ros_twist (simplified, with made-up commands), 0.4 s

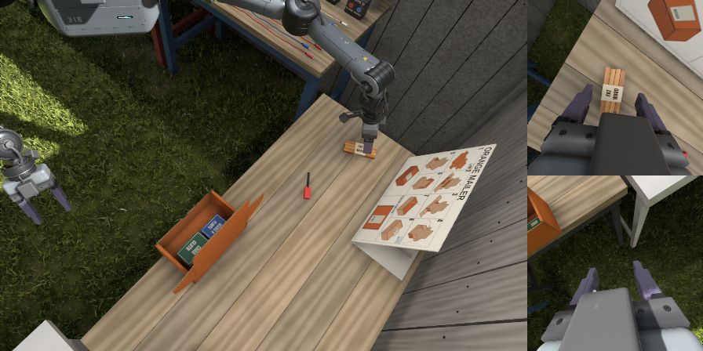R 581 -178 149, 52 20 -83, 31 -95 -3, 64. L 445 807 79, 14 28 -95, 90 -44 0, 79. Base. Camera 975 217 1025, -42 18 -89, 20 97 10

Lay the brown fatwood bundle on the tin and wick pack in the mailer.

right_twist: {linear: {x: 0.000, y: 0.000, z: 0.000}, angular: {x: 0.00, y: 0.00, z: 0.00}}
right_gripper: {position: 0.064}
left_twist: {linear: {x: -0.003, y: -0.003, z: -0.130}, angular: {x: 0.00, y: 0.00, z: 0.03}}
left_gripper: {position: 0.076}
cmd_vel: {linear: {x: 0.000, y: 0.000}, angular: {z: 0.000}}
